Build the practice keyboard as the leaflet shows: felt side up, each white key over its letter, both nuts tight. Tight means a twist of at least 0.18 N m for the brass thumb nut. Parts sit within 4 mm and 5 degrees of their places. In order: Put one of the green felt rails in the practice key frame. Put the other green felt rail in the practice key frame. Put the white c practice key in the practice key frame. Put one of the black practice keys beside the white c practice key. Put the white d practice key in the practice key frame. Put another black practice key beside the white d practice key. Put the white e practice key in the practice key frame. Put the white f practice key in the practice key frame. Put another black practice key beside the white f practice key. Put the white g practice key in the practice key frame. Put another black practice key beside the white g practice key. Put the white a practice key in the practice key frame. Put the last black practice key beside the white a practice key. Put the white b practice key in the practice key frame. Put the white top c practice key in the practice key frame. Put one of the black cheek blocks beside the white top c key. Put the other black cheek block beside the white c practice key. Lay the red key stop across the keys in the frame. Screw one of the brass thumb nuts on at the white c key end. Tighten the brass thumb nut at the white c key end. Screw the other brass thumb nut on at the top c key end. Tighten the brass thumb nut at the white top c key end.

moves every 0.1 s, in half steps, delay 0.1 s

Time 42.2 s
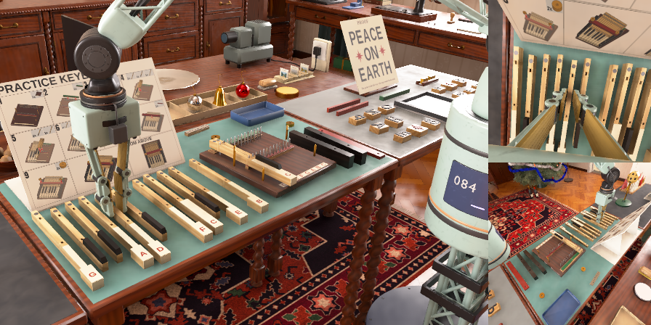C527 R432649481500600500575500566019e519485496

hold
R500498500500500500481
hold
R500500500
hold
hold
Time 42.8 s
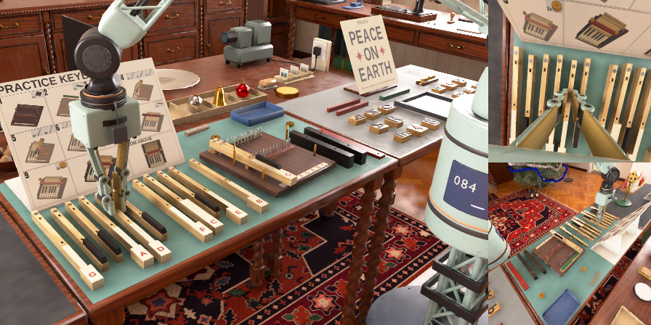C527 R432648481500600500575500566012e519485496

hold
R502488502
R504466504
R517442517
R535432533
R552438552500498498500
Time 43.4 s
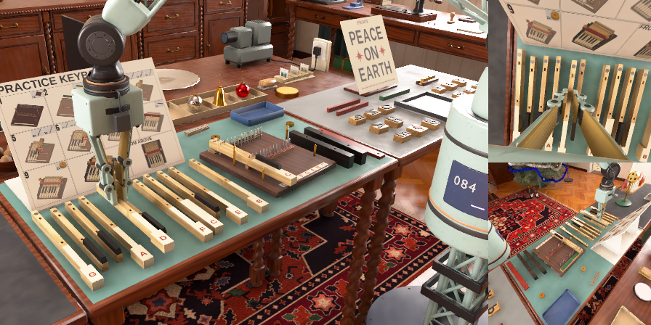C527 R434641483499600500575500566011e521480497

R565450565
R574468573500498496500
R578478576
R578486576502498496500
R578488578
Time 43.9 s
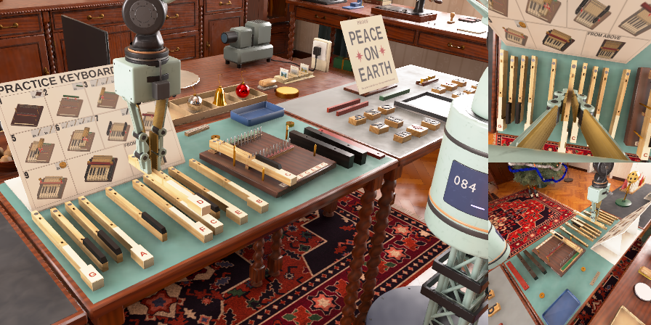C527 R452631500498600499574502567011e533461508

R578488578502498496500
R578488578502496496500
R578490578
R578490578
R578490578502498496500
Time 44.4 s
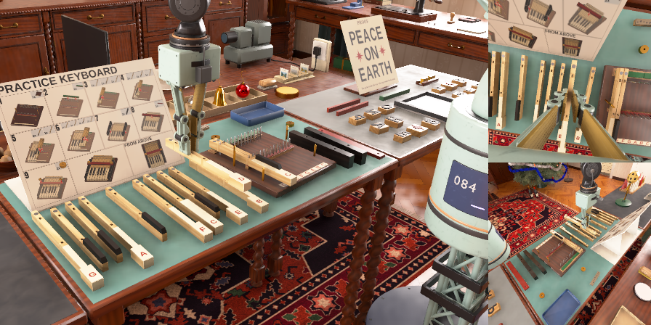C527 R472628520498600499572502569011e542448520

R580488578
R578490578502498496500
R580494578
R574500573504498496500
R567510565504498496500
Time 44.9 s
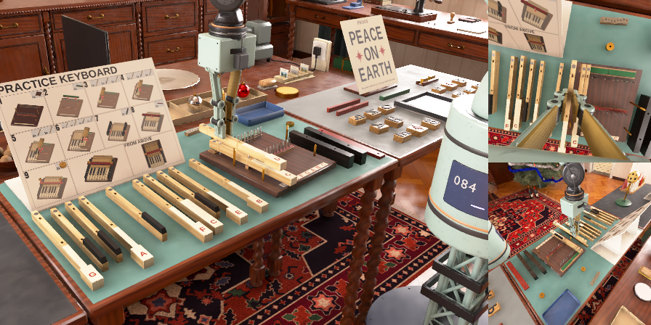C527 R493626540498600499571502570011e552439533

R550518550
R531526532502498496500
R513524515
R502518504
R500508500
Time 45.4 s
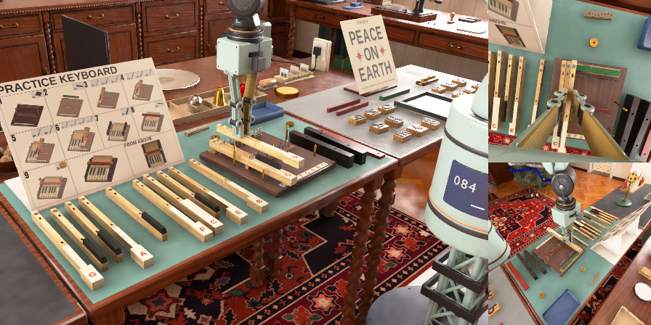C527 R502630550500600499570501571011e553439541

hold
hold
R500500500
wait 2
R500504500
R500510498
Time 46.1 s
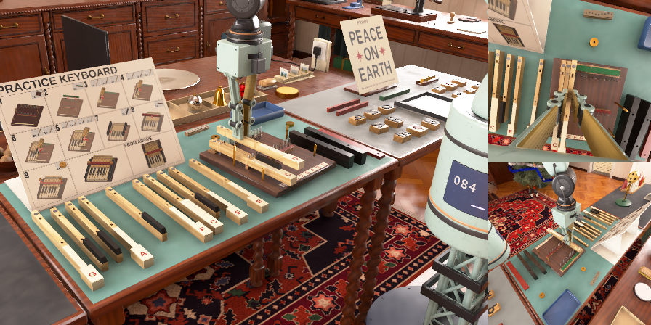C527 R502631550500600500570500571011e552440541

R500516498
R500518500
R500520500
R500524500
R500522500
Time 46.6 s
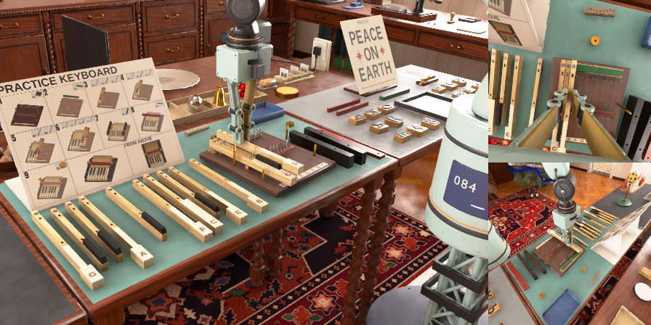C527 R502635550500600500570500571011e550443541

R500516500
hold
hold
hold
R500500500500500500510
R500500500500500500507
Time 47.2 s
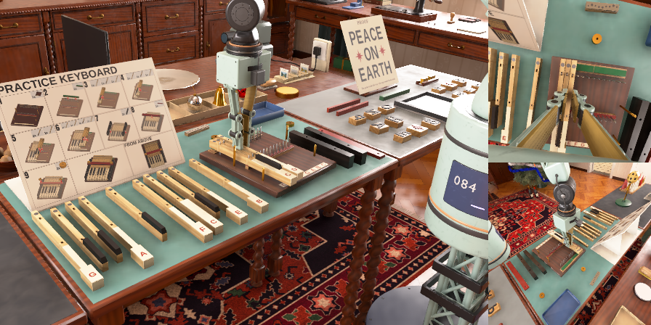C527 R502638550500600500570500571011e547445541

hold
hold
R498488498
R496466494
R483448481500502500500
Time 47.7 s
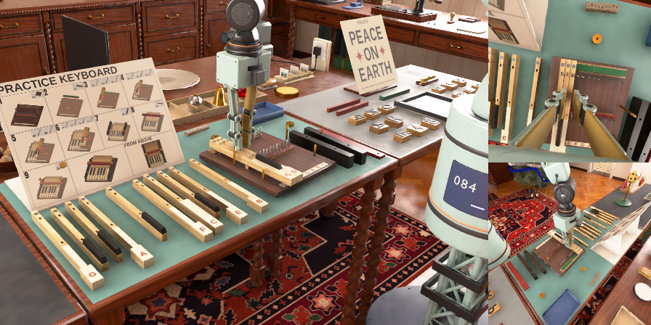C527 R502638550500600500570500571019e548445541

R461446461
R439466440500502498500
R426490425500504498500
R422514422
R422526422498504502500
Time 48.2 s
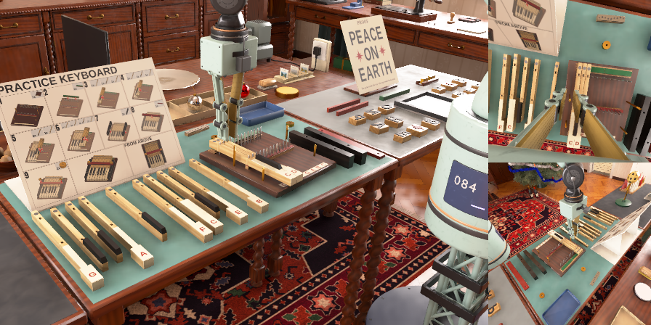C527 R491628538501600500572499570019e550441532

R424532424498504502500
R424536424
R428538427498502502500
R437536435498504504500
R450532450
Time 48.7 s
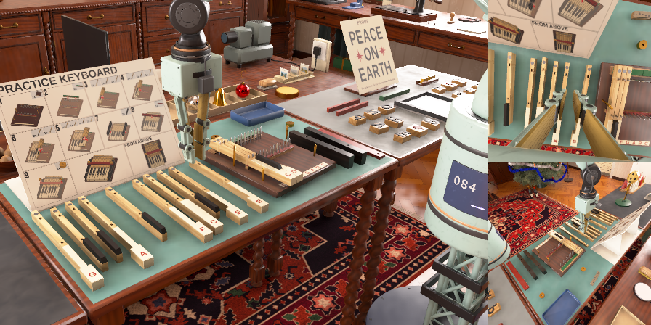C527 R472635519502600501574498567019e537454519

R465530465
R481522481
R493516492
hold
R500504502
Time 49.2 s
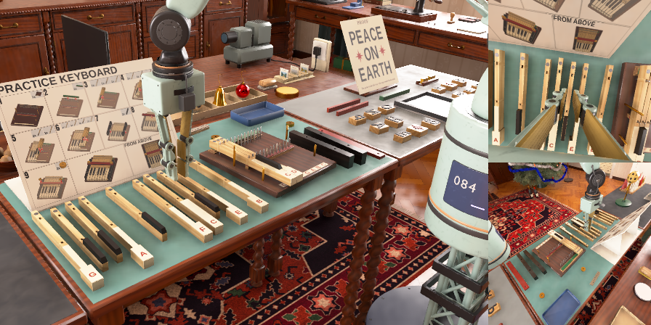C527 R464642511501600501575499566019e532461514

hold
hold
hold
R500510498
R502520498
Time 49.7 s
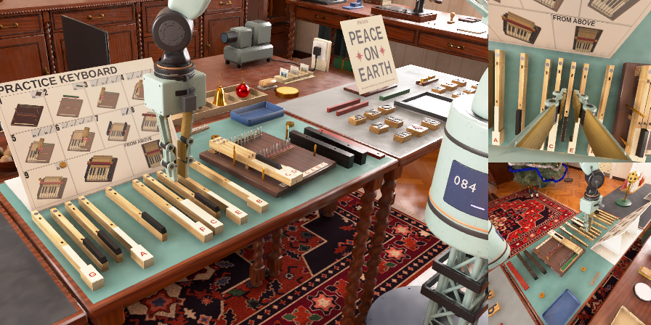C527 R464642511500600500575500566019e532461514

R502526500
R500524500
R500518500
R500514500
hold
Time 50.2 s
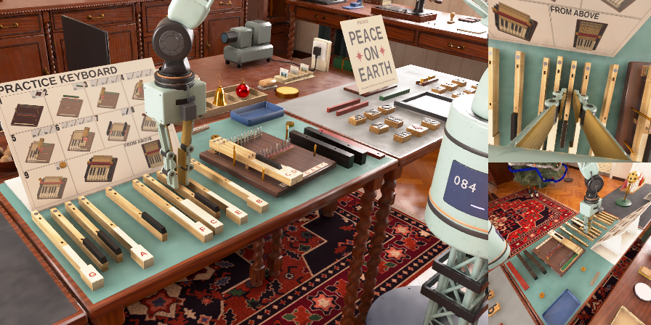C527 R464648511500600500575500566019e529465514

hold
R500500500
hold
R500500500500500500481
R500500500
hold
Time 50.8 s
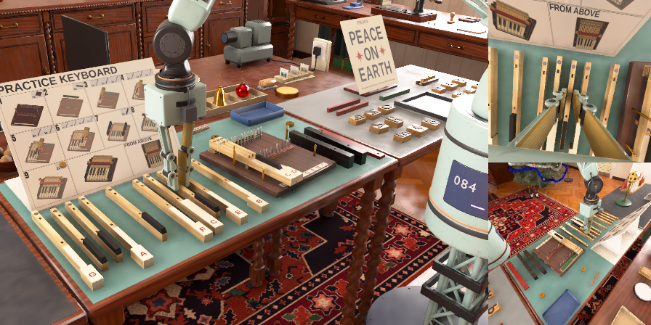C527 R464648511500600500575500566014e529465514

hold
R500498500
R502480504
R509458509
R524438524
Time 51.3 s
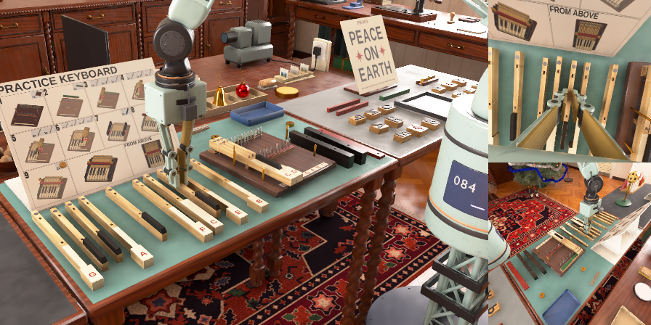C527 R464646511500600500575500566011e529464514

R539436539
R554442556500498498500
R563452563500496498500
R567462569
R572468571502496496500
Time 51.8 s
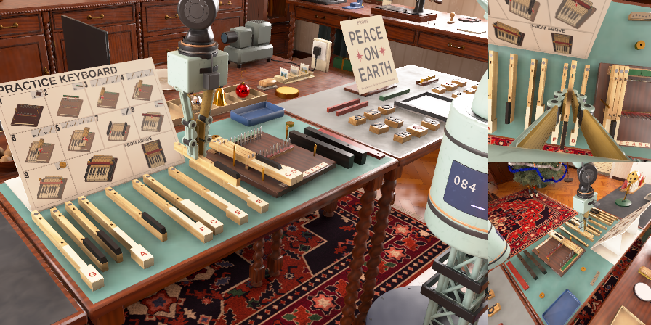C527 R476632524498600499574502568011e541449522

R572472573
R572476573502496496500
R572480573
R570488573502496496500
R563502565
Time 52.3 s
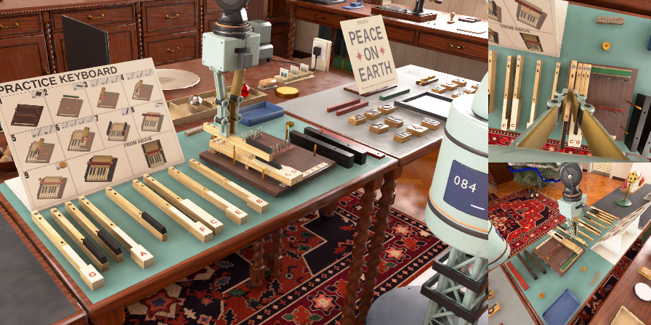C527 R495625542498600499572502570011e553438534

R552516552502498496500
R533526534
R517530517
R504522506
R500510502
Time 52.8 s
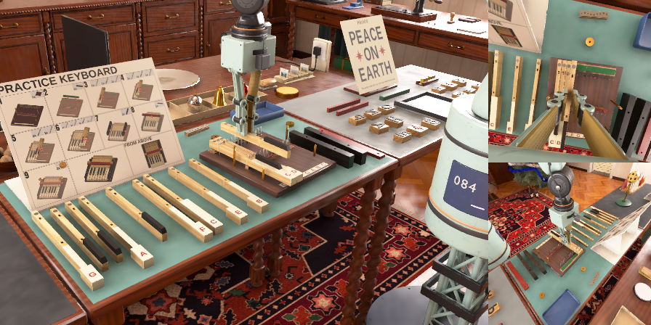C527 R505630552500600499571501571011e555438543

R500502500
R500502500
hold
hold
hold
R500504500
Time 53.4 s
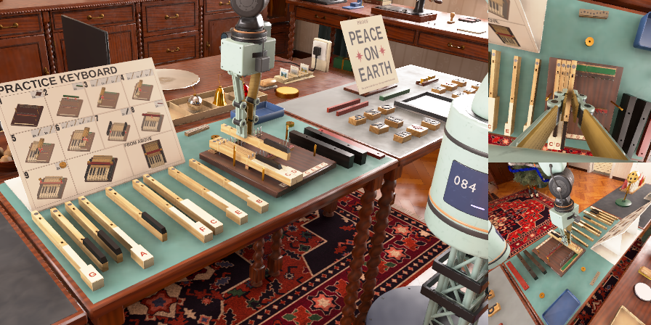C527 R504631552500600500571500571011e554439542

R498510500
R498516500
R500520500
R500524500
R500524500
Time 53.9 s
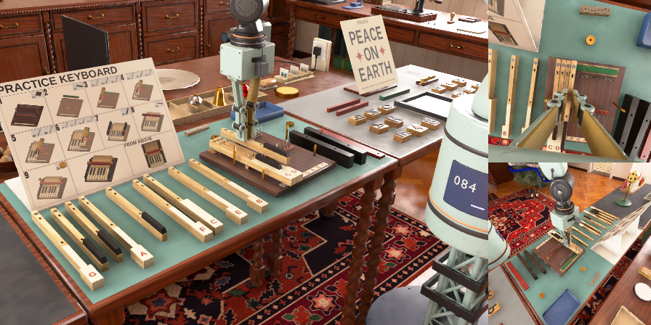C527 R504634552500600500571500571011e551441543

R500522500
R500516500
hold
hold
hold
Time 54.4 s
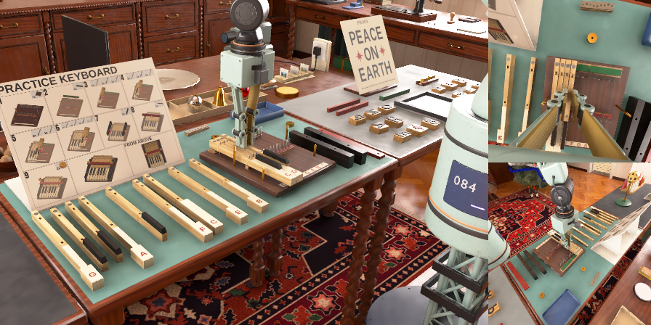C527 R504638552500600500571500571011e548445544

hold
R500500500500500500510
R500500500500500500507
hold
hold
R498496498
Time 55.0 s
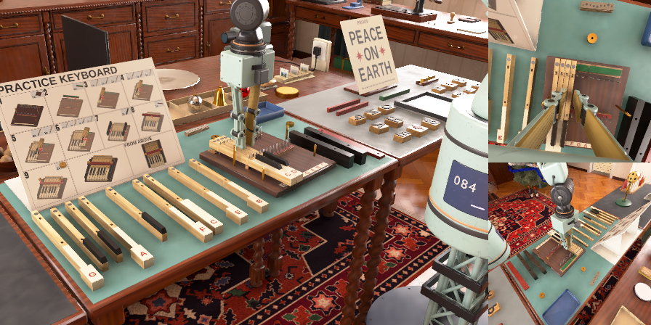C527 R504638552500600500570500571020e548444544

R498478496
R491458491
R476448476
R457452457500502500500
R441474438
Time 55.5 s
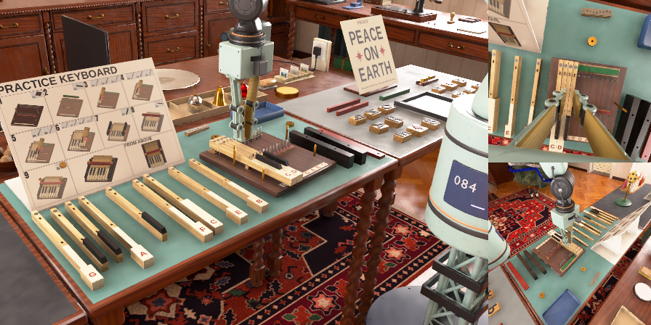C527 R502631550499600500571501571019e552440541

R434498429500504498500
R430520425
R430528425498502500500
R430532427498502502500
R433536431498504504500
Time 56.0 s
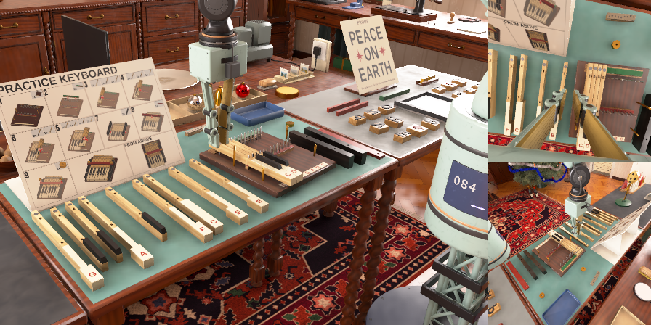C527 R486630533501600501572498569019e546445528

R441538438
R450536448498502504500
R465534465
R480528479
R491518493
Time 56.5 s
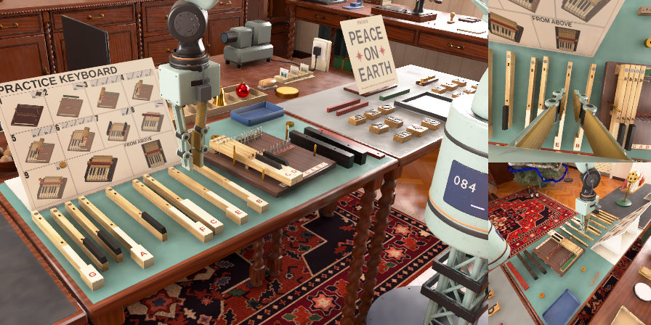C527 R472639518502600501574498567019e535456518

R498510498
R502504500
hold
R500502500
hold
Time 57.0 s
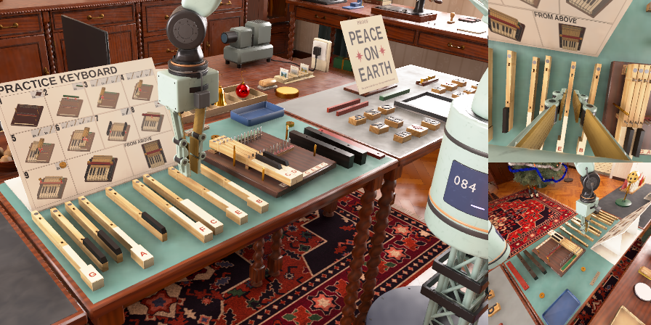C527 R471642517500600500574500567019e534458518

hold
hold
R500508500
R500518500
R500526498
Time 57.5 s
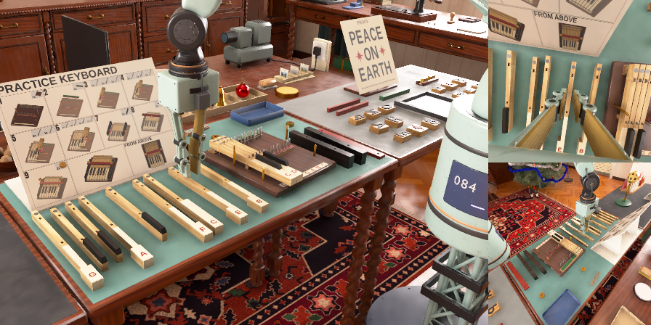C527 R471643517500600500574500567019e534458518

R500524498
R500518500
R500512500
R500508500
hold
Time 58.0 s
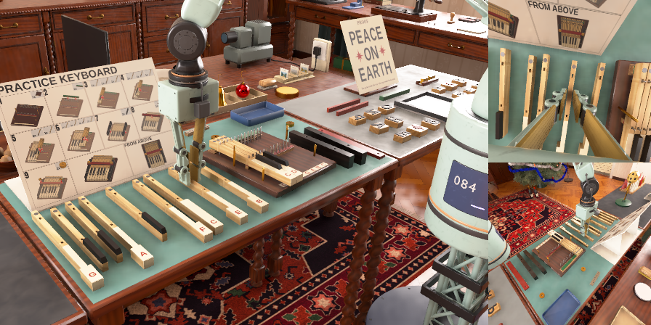C527 R471648517500600500574500567019e531462518

hold
hold
R500500500500500500481
hold
hold
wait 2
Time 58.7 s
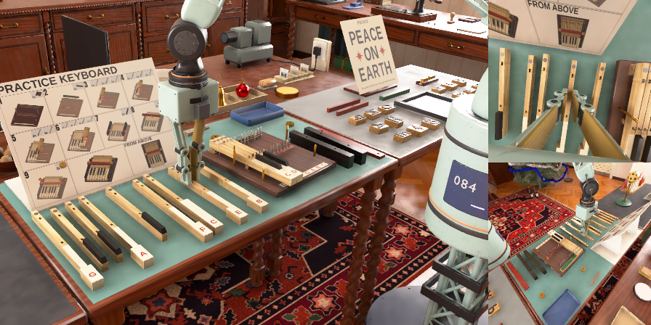C527 R471648517500600500574500567012e531462518

hold
R502486502
R504462504
R515436515
R528422530
R546426549500498498500
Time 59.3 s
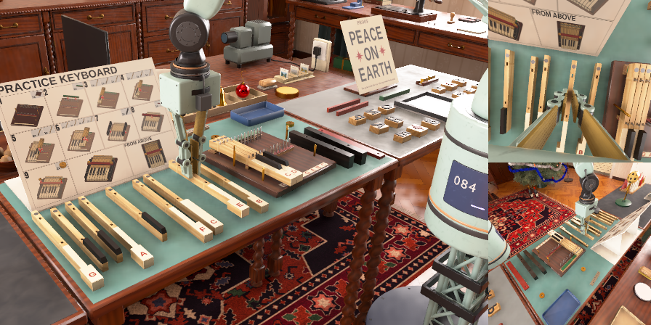C527 R472642518499600500574500567011e535457519

R561436564
R572454575500498496500
R576468580500496496500
R576480582
R578486582502496496500
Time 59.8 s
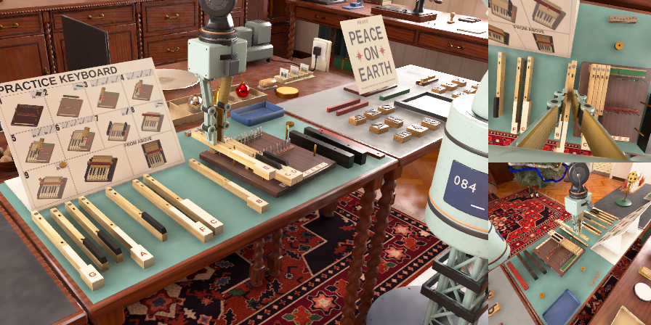C527 R487627534498600499572502569011e550441530

R576496578
R570508571502498496500
R552520554502498496500
R532528532
R513528515
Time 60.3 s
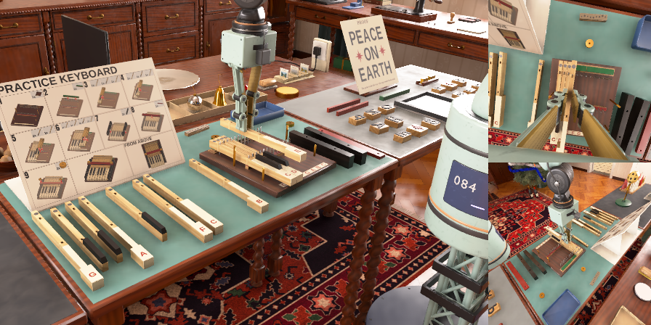C527 R505627553499600498571502571011e557436543

R504520504
hold
R500502498
R500502500
hold
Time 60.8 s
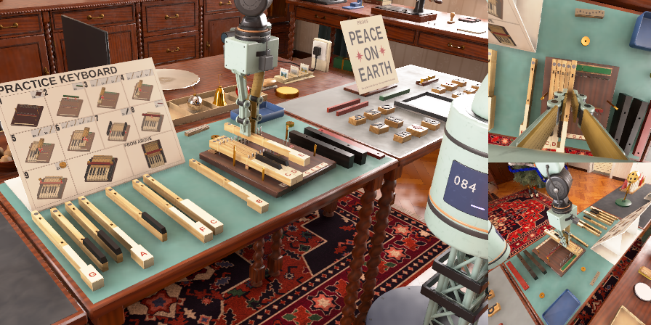C527 R507631555500600500571500571011e555439544

hold
hold
R500504500
R500510500
R500516500
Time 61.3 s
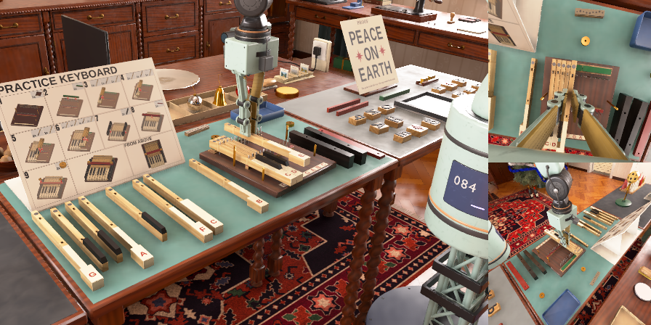C527 R507631555500600500571500571011e554439545

R500520500
R500522500
R500524500
R502520500
R500516500
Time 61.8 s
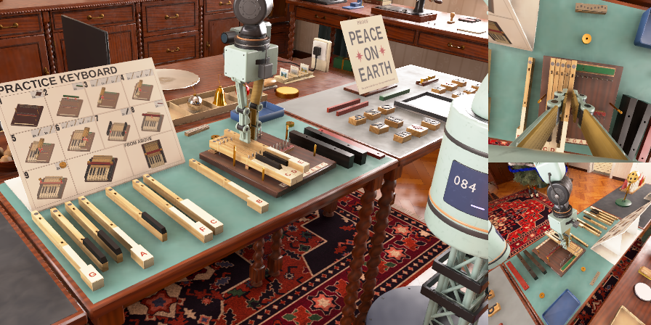C527 R507636555500600499571500571011e551442545

R500508500
hold
hold
R500500500500500500510
R500500500500500500507
hold
